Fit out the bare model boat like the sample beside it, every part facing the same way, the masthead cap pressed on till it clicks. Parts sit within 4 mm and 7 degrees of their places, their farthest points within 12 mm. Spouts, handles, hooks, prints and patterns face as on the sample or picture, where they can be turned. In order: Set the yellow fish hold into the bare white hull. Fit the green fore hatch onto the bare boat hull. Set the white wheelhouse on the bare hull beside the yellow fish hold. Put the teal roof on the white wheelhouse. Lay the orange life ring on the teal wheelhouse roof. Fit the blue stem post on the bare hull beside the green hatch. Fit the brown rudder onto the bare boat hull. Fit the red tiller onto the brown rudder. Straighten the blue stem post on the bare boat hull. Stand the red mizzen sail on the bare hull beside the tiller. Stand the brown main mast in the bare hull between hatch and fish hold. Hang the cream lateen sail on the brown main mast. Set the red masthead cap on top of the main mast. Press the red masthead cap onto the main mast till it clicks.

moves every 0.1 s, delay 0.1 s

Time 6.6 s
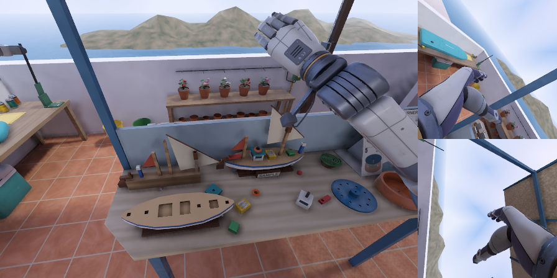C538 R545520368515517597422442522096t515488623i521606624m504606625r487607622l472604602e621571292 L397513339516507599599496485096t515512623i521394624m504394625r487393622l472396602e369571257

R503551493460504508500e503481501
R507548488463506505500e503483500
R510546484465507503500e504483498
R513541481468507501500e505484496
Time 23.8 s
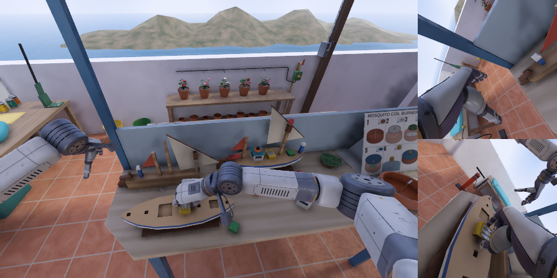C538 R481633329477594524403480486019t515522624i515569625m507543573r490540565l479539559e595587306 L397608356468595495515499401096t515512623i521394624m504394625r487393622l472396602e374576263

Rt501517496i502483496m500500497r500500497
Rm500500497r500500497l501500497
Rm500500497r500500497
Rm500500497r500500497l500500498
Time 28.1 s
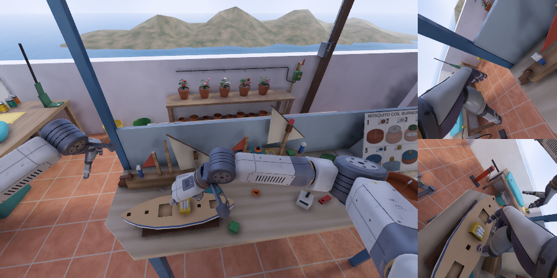C538 R486623326496596529402502478041t515508624i515586626m507543573r490540564l479538559e592578312 L397608356469595495515499401096t515512623i521394624m504394625r487393622l472396602e374576263

R540502493500479501500m500500501
R538505493500479501500
R537509493501479502500
R537512493501479502500
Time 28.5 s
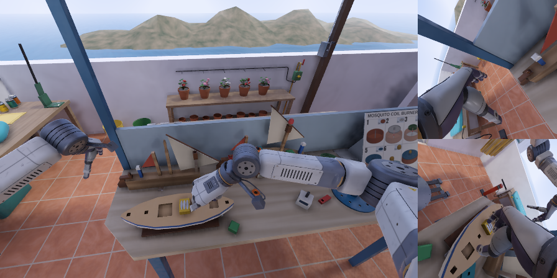C538 R500623323487595527412501453041t515508624i515586626m506543574r490540566l479539559e605575305 L397608356469595495515499401096t515512623i521394624m504394625r487393622l472396602e374576263

R537515493501479501500e521499482
R536518494500479501500e518499484
R535520494500479501500
R533521494501479501500
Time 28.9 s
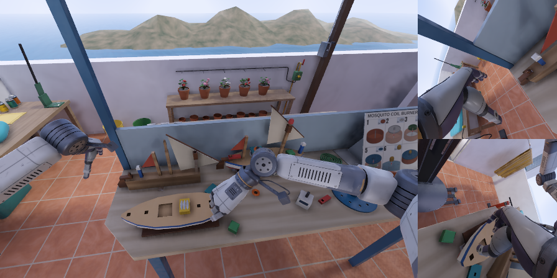C538 R514628320478595523428500430041t515508624i515586626m506543574r490540566l479539559e614575297 L397608356468595495515499401096t515512623i521394624m504394625r487393622l472396602e374576263

R530522495501481501500
R524522496501485501500
R514521498500490500500
R505518500
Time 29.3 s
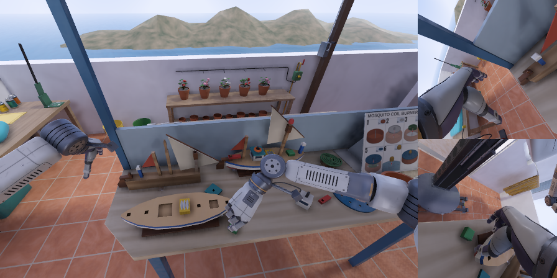C538 R526637318470594517448499415041t515508624i515586626m506543574r490540566l479539559e618577293 L397608356468595495515499401096t515512623i521394624m504394625r487393622l472396602e374576263

R500512501
R499505501
hold
hold
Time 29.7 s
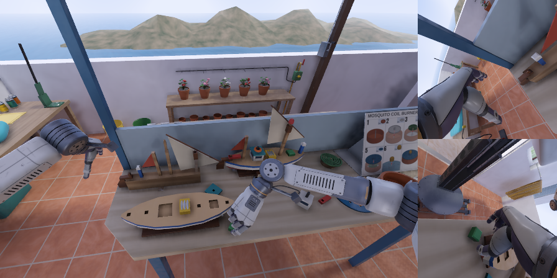C538 R527642318470594516451499413041t515508624i515586626m506543574r490540566l479539559e618579292 L397608356468595495515499401096t515512623i521394624m504394625r487393622l472396602e374576263

hold
R499504500t500505500i500496500
R498509501
R498515501501500500500t500505500i500496500
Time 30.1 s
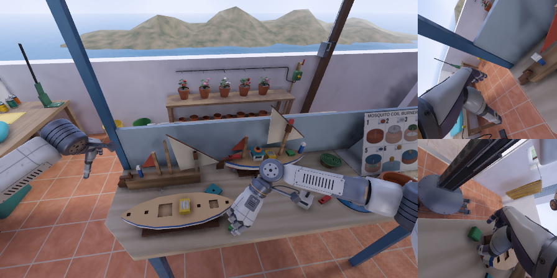C538 R527643318470594516451499413038t515511624i515583626m506543574r490540566l479539559e617579293 L397608356468595495515499401096t515512623i521394624m504394625r487393622l472396602e374576263

R498517502t500504500i500496500
R498517501t500503500i500495500
R497514500t500503500i500495500
R498510501t500503500i500494500
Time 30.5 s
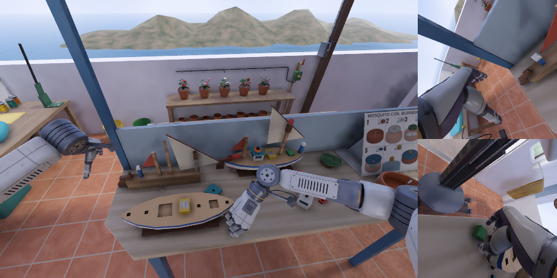C538 R526649319470594517451500413030t515515624i515578626m506543574r490540566l479539559e616582293 L397608356468595495515499401096t515512623i521394624m504394625r487393622l472396602e374576263

R499508501t500504500i500494500
Rt500504500i500494500
Rt500504500i500494500
R500500500t500504500i500494500
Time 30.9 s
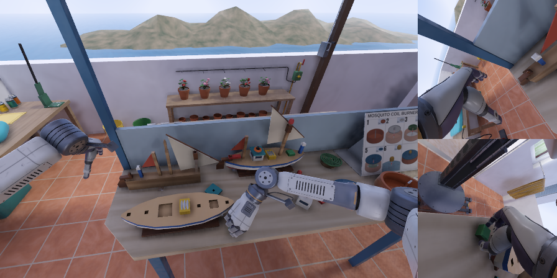C538 R526651319470594517451500413022t515520624i515571626m506543574r490540566l479539559e615584293 L397608356468595495515499401096t515512623i521394624m504394625r487393622l472396602e374576263

Rt500504500i500494500
Rt500504500i500493500
Rt500502500i500495499
Rt501508498i501491497m500500498r500500499l500501499
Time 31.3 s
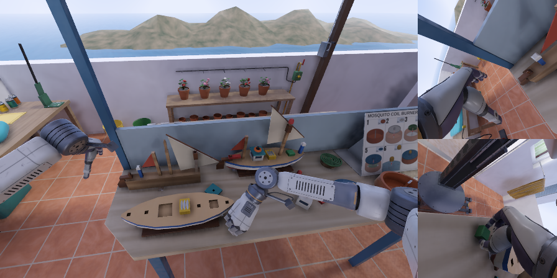C538 R526651319470594517451500413018t515522625i515566626m506543574r490540566l479539559e615584293 L397608356468595495515499401096t515512623i521394624m504394625r487393622l472396602e374576263

Rt501514497i502487496m500500497r500500497l501500497
Rt501516497i502487496m500500497l501500497
Rt501516497i502485496m500500497r500500497l501501497
Rm500500497r500500497l501500497
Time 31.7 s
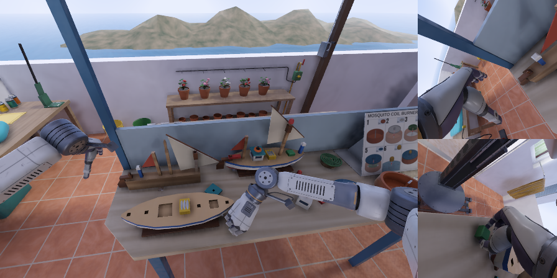C538 R526651319470594517451500413016t515523624i515565625m507544571r490540563l479539556e615584293 L397608356468595495515499401096t515512623i521394624m504394625r487393622l472396602e374576263

Rm500500497l500500498
Rm500500497r500500497l500500498
Rl501500502
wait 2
Rl501499502
